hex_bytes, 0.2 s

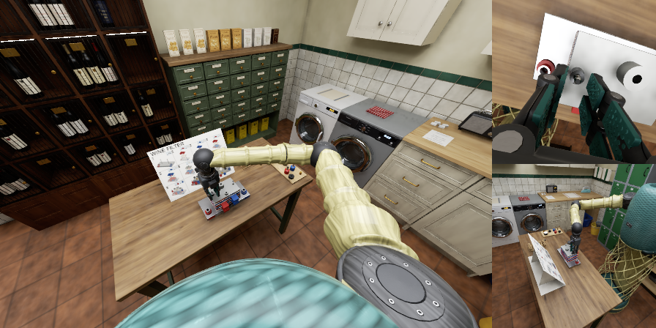R -165 672 479, 0 100 1, 83 -1 56, 26. Base. Camera 812, 0 70 71, 100 0 0

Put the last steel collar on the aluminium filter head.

8088446DD8027FF7E5BC5800800800
